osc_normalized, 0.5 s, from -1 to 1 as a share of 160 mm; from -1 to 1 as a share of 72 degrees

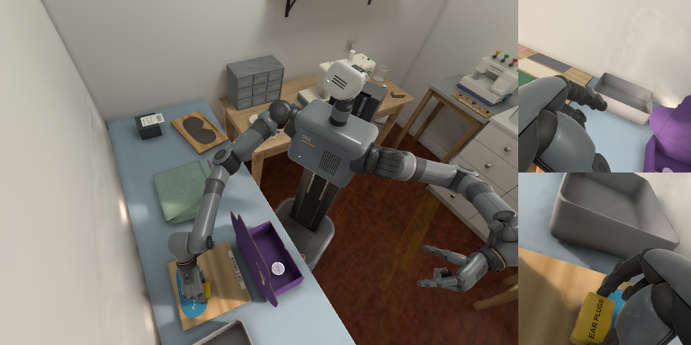R 726 -73 43, -12 11 -99, 72 69 -2, 32, tips 16 14 123, 27 80 125, 6 44 66, -13 41 58. L 340 445 345, 14 -79 -60, -98 -18 0, 71, tips 17 13 122, 29 -105 124, 6 -44 75, -13 -40 67. Base. Camera 842 189 1046, -53 -34 -78, -60 80 6

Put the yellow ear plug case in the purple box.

[-0.273, -0.205, 0.478, -0.016, 0.066, -0.021, 0.65, 0.000, 0.000, 0.000, 0.000, 0.000, 0.000, 0.000, 0.003, -0.006, -0.001, 0.004, -0.006, 0.000, 0.000, 0.000, 0.000, 0.000, 0.000, -0.47, 0.000, 0.000, 0.000, 0.000, 0.000, 0.000, 0.000, 0.000, 0.000, 0.000, 0.000, 0.000, 0.000, 0.000, 0.000]
